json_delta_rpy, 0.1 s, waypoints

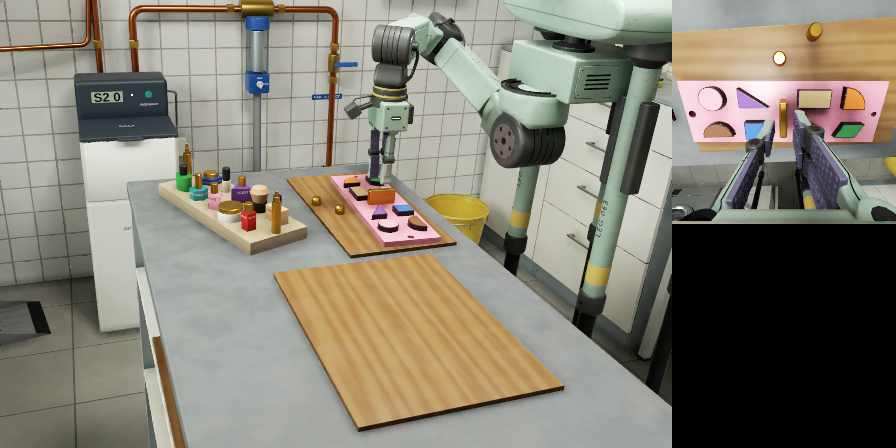R 505 -59 86, 0 0 -100, -5 -100 0, 23. Base. Camera 1038 1103 545, -32 -85 -41, -94 33 5

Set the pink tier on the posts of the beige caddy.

{"arm": {"position": {"x": 0.0, "y": 0.0, "z": -6.0}, "rotation": {"roll": 0.0, "pitch": 0.0, "yaw": 0.3}}, "base": {"forward": -0.2, "left": 0.0, "turn_left": 0.0}}
